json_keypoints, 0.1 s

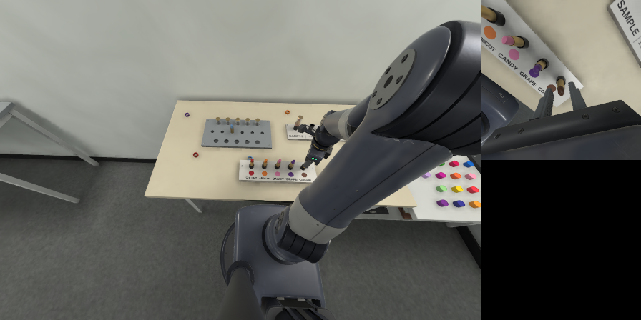R 348 -113 83, 0 0 -100, 90 -44 0, 32. Base. Camera 8 155 664, 50 2 -87, 4 -100 0
{"arm": {"points": [347.1, -113.2, 203.3, 324.1, -101.6, 83.2, 371.1, -124.8, 83.4]}, "base": [0.0, 0.0, 0.000]}

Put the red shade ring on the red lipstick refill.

{"arm": {"points": [348.8, -101.0, 244.1, 326.0, -89.0, 124.0, 372.5, -113.1, 124.2]}, "base": [0.0, -0.1, 0.000]}
